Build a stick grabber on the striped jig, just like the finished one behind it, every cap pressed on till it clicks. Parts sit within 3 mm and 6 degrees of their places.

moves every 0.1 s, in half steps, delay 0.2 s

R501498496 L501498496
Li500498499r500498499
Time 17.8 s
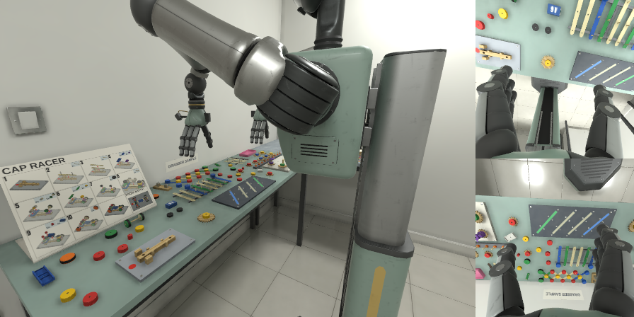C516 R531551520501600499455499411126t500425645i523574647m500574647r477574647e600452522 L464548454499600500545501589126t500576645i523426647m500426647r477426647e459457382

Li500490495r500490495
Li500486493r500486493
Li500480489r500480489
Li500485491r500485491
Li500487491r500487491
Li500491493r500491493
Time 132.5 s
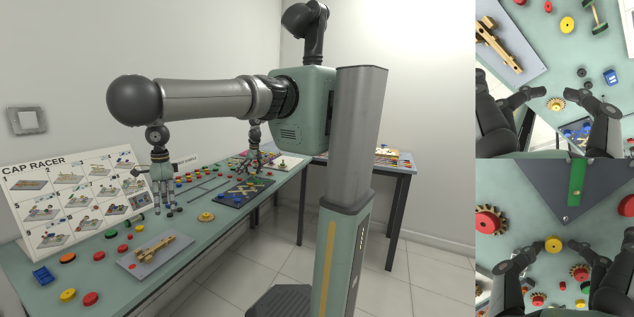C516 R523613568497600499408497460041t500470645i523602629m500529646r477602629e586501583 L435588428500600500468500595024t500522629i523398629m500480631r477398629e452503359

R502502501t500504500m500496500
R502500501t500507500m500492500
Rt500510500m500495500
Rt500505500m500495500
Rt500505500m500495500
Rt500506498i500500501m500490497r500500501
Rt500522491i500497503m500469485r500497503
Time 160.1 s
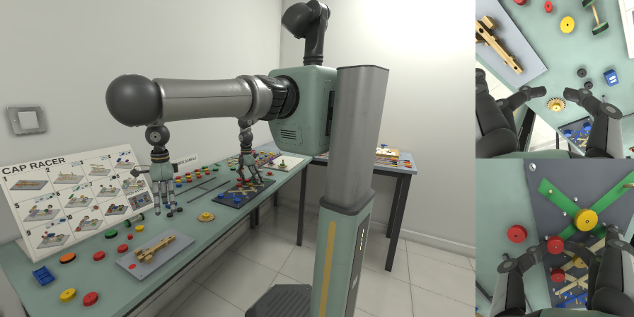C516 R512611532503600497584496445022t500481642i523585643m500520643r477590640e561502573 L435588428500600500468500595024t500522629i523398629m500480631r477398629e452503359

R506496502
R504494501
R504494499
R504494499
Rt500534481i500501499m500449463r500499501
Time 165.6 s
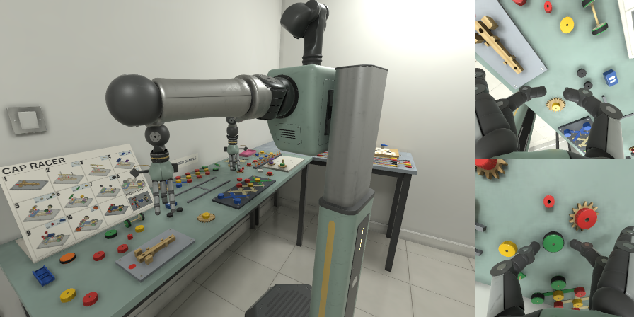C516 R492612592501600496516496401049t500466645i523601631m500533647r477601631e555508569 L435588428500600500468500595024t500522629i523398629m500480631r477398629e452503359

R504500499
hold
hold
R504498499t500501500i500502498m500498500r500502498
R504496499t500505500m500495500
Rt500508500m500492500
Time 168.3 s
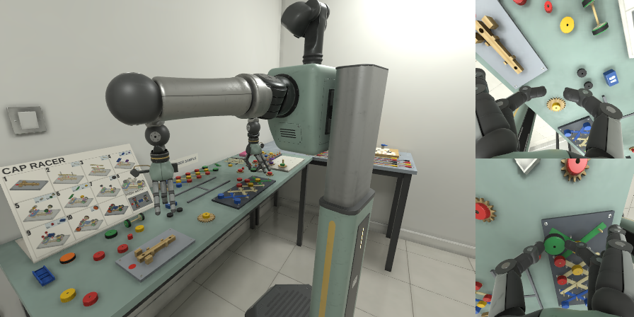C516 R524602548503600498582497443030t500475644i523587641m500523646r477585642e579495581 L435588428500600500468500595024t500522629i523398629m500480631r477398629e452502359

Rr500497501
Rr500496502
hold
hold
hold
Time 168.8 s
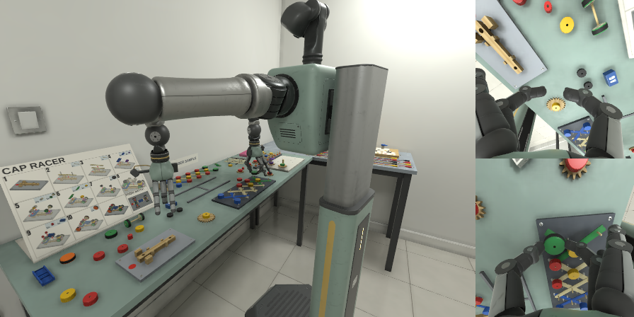C516 R524603547503600497583496445030t500475644i523587641m500523646r477579645e579496581 L435588428500600500468500595024t500522629i523398629m500480631r477398629e452502359

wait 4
R501504503
R500508506
R501510504
R501510503
R502512501
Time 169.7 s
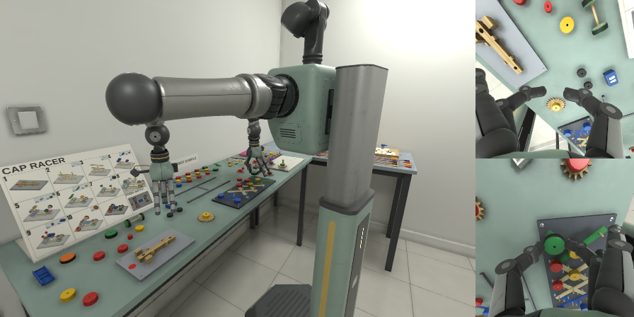C516 R524605548503600497583496445030t500475644i523587641m500523646r477578645e578497580 L435588428500600500468500595024t500522629i523398629m500480631r477398629e452502359

R503512499
R503512499
R503512499
R503510499
R502508501
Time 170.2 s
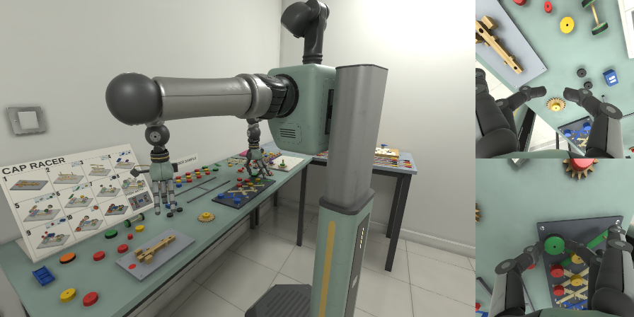C516 R524608548503600497583496445030t500475644i523587641m500523646r477578645e578499580 L435588428500600500468500595024t500522629i523398629m500480631r477398629e452502359

hold
R502502501
hold
hold
R504512499
R504522499
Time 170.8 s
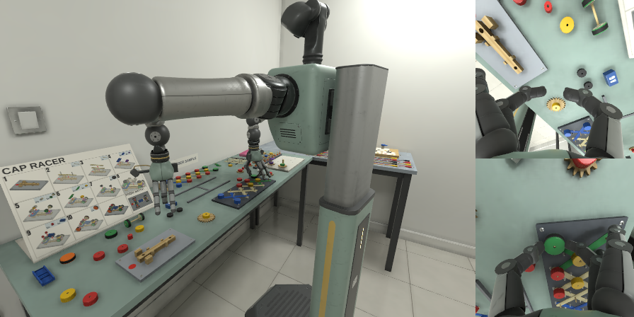C516 R523610548503600497583496445030t500475644i523587641m500523646r477578645e577500580 L435588428500600500468500595024t500522629i523398629m500480631r477398629e452502359

R504528499
R504532499
Rt500530487m500455475
Rt500533485m500450470
R507526498t500535483m500447466
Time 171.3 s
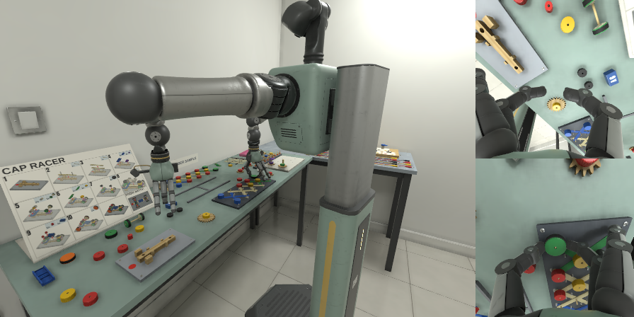C516 R523611548502600498583497445030t500477643i523587641m500524645r477578645e577501580 L435588428500600500468500595024t500522629i523398629m500480631r477398629e452502359

R507520498t500535482m500446465
R507514498
R506506500
R506500500
R504496499
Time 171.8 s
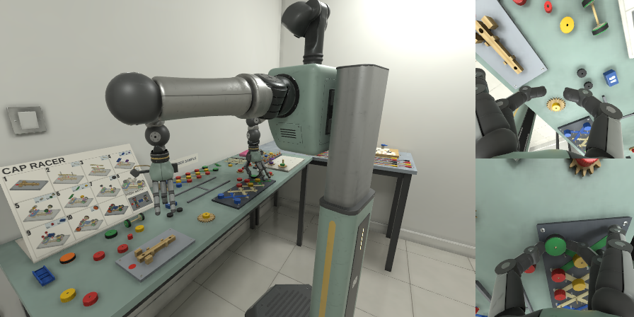C516 R523610548503600497583496445030t500477643i523587641m500524645r477578645e577500580 L435588428500600500468500595024t500522629i523398629m500480631r477398629e452502359

R504494499
R504492499
hold
hold
hold
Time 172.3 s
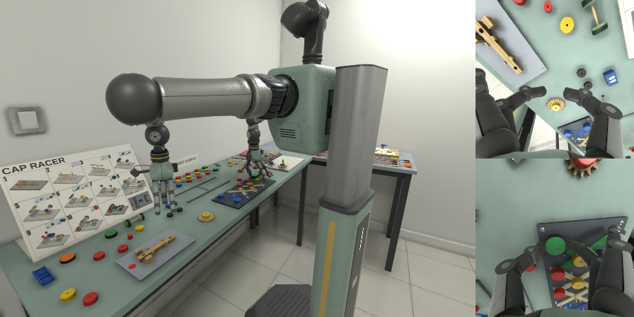C516 R523609548503600497583496445030t500477643i523587641m500524645r477578645e578500580 L435588428500600500468500595024t500522629i523398629m500480631r477398629e452502359

Lt500502503m500498502
Lt500513511m500487510
Lt500530518m500467517
Lt500542514m500459513
Lt500541506m500464505
Lm500475499
Lt500515497m500487498
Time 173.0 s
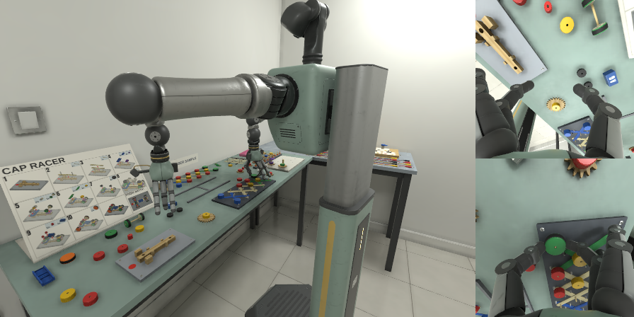C516 R523609548503600497583496444030t500477643i523587641m500524645r477578645e578500580 L435588428500600500468500595092t500554647i523398629m500444648r477398629e452502359

hold
hold
R502502501t500519493m500469487e494496498 L495510494500498500500t500498500m500504500
R502504501t500501500m500499500 L484524485t500494500m500507500
Rt500499500m500500501 L457530462500496500500t500491500m500510500
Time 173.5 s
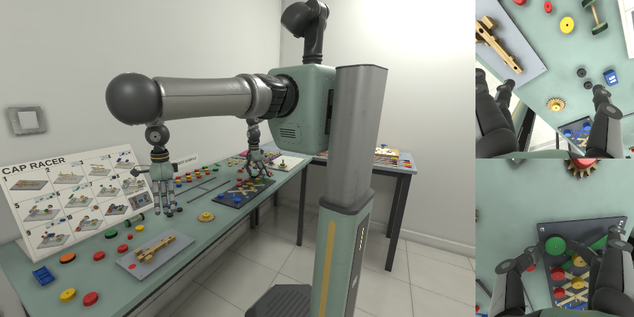C516 R523610548503600497583496445030t500476643i523587641m500524645r477578645e577499580 L434589428500600500467500594126t500574645i523398629m500427647r477398629e452502359

R503502499m500500499 L435528440500494500500t500489500m500510500
Rt500500499m500499500 L419518416498494499500t500491500m500510500
R504500499t500499500m500500499 L413506402497494501500t500492500m500510500
Rt500496500i500501499m500504500r500502499 L417500389497494501500t500494500m500511500
R504498501t500492501i500508494m500506500r500513493 L426498381497494501500t500494499m500511500
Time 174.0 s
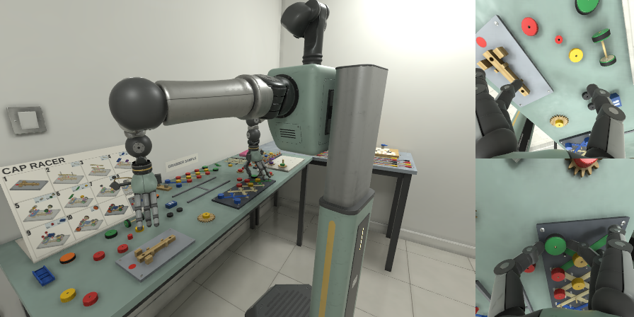C516 R523610548503600497583496445035t500474643i523587641m500527646r477578645e577499580 L418595413501600500463501593102t500562646i523398629m500442647r477398629e457505354

R502488501t500491502i500509494m500506501r500514492 L440498375497492501500t500493499m500511500
R504474501t500494502i500511492r500514492 L452498372497492501500t500493499m500512500e516490482
R515450507i500509493r500512491 L464496372497494501500t500492500m500512500e513480485
R529428513r500510492 L475498377496494501500t500492500m500512500e512478489
R558426528r500507494 L485508399497494501500t500491500m500511500e506482495
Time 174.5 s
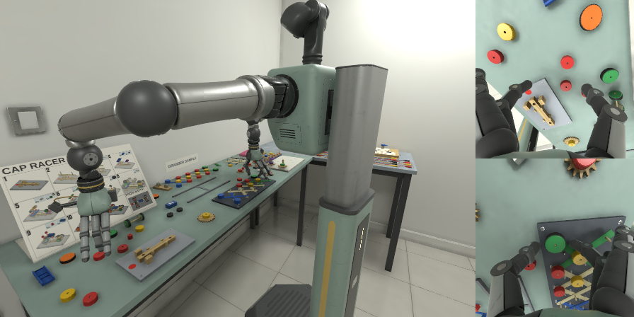C516 R524606549503600497583496445050t500466645i523597634m500533647r477593637e580496581 L400596379502600499457502590076t500553645i523398629m500458647r477398629e463504348

R589436542502500501500i500502498 L494522419497494501500t500491500m500505500
R613452556r500502498 L498532447t500491500m500504500
R622472559 L501534471t500491500
R623486561499500502500i500502498r500501499e653506485 L502524488t500490500
R625496562i500503497e651518471 L502514494t500496499m500508498r500500501
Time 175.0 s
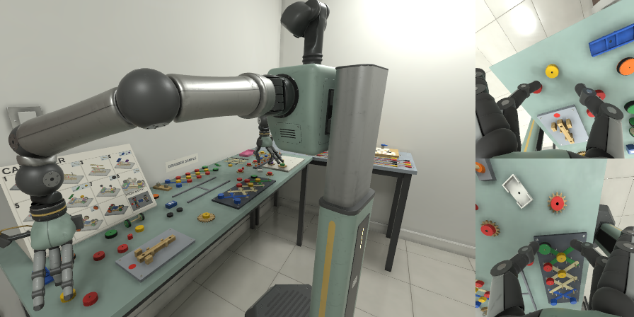C516 R545590559502600498583498444051t500465645i523601631m500533647r477601630e611489583 L397602357502600498454503589054t500541645i523398629m500470647r477398629e463502348

R622500559502500501500e640530460 Lt500484496i500503503m500526491r500503503
R620500558e629538450 Lt500498500i500499500m500499500r500500501
R607500552502500501500e607542445 Lt500499501m500494502
R591502543 Lt500502502m500486504r500499499
R571502535
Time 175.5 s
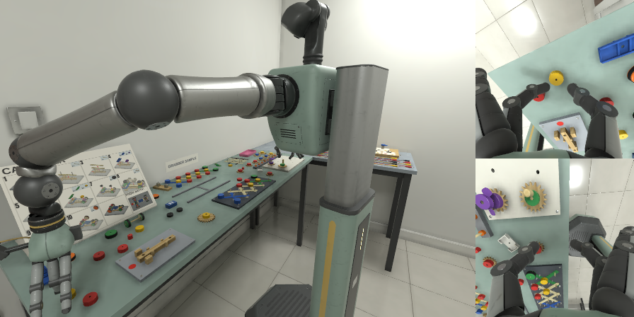C516 R580589577500600498583499445051t500465645i523600631m500533647r477602629e650497571 L397605356502600497454503589035t500531644i523398629m500478645r477398630e463503348

R551500526503500499500 Lt500499500r500498498
R529498515
R513498506
R506500502 L502498501500498500500
hold
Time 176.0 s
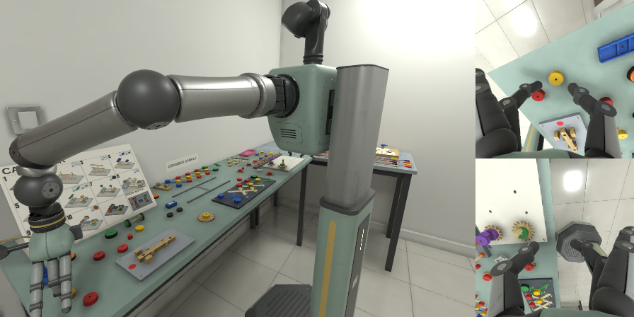C516 R592589583500600499583500445051t500465645i523600631m500533647r477602629e660502564 L397605356502600497454503589041t500531645i523397629m500472647r477399631e462503348

hold
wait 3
L504498501
hold
hold
hold
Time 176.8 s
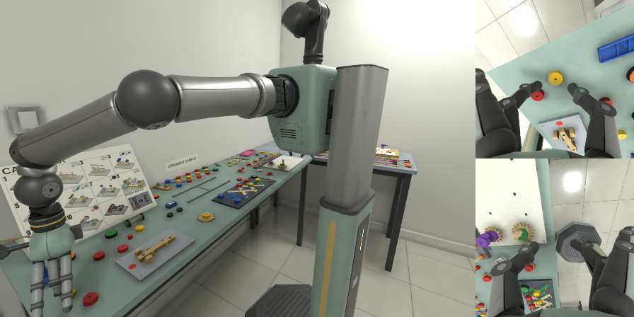C516 R592589583500600500583500445051t500465645i523600631m500533647r477602629e660502564 L397605356502600497453503588041t500531645i523397629m500471647r477399631e463503348

L503510499
L503522499
L503530499
L503532499
L503524499
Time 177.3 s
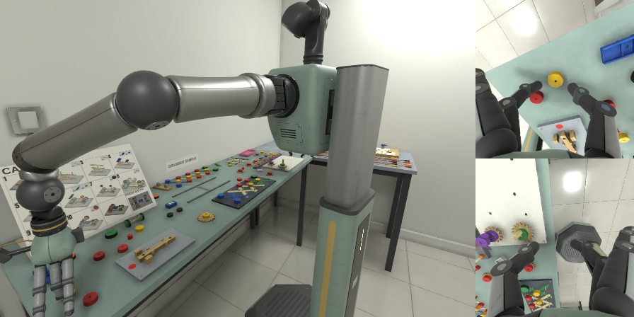C516 R592589583500600500583500445051t500465645i523600631m500533647r477602629e660502564 L397609356502600497453503588041t500531645i523397629m500471647r477399631e461503350

L503512499
L503506497
hold
Lt500501501
hold
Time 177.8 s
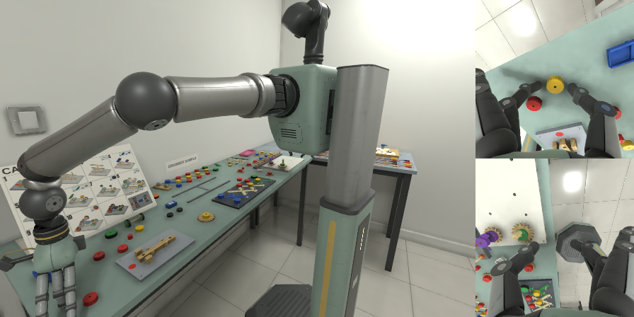C516 R592589583500600499583500445051t500465645i523600631m500533647r477602629e660502564 L397612356501600498453502588041t500530644i523397629m500471647r477399631e460503350

Lt500500501m500502500r500498498
L501502498t500496500m500505500
L501500498t500492500m500509500
L501500496t500490500m500505500
L501498496t500495500m500505500
Lt500495500m500504500
Lt500494498i500501501m500512496r500498498
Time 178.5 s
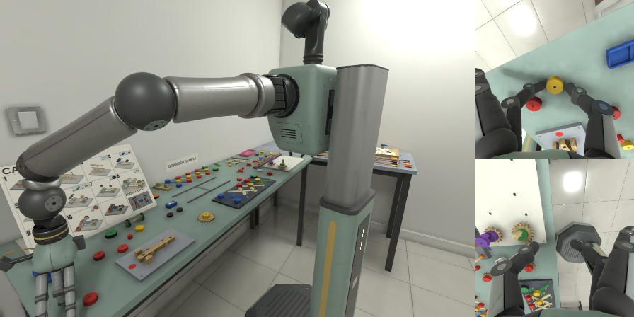C516 R592589583500600500583500445051t500465645i523600631m500533647r477602629e660502564 L397612356502600498453503588028t500523645i523397629m500478647r477400631e460503350

Lt500479491i500504504m500533483r500501500
L503498499t500467482i500506505m500547468r500504503
L503488499t500468483i500506505m500545471r500506504
L504472501i500506505r500505503
L509446511t500469484i500506505m500546471r500503502
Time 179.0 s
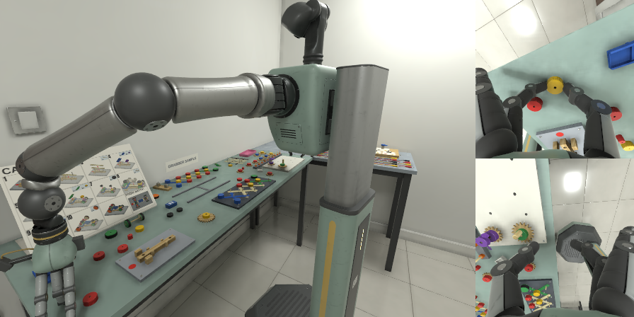C516 R592589583500600500583500445051t500465645i523600631m500533647r477602629e660502564 L397612356502600497453503588022t500521644i523401633m500481645r477406636e461503350

L520428525500496500500i500506505m500546470
L540428552500492500500i500506504
L560438577500490500500e535476473
L575456596500490500500i500503502r500498499e526464485
L584474608501488498500i500504502e513460493
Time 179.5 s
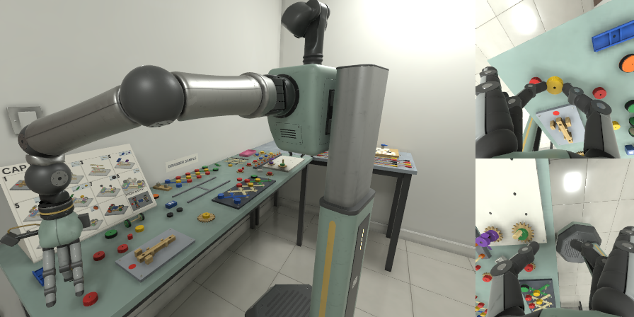C516 R592589583500600500583500445051t500465645i523600631m500533647r477602629e660502564 L405595367501600497449503586022t500521644i523411640m500481646r477413642e469499344

L588488613501488498500e498460506
L586496615501490498500
L587502611501490498500i500504502
L585502610503488499500
L587502613503488499500i500504502
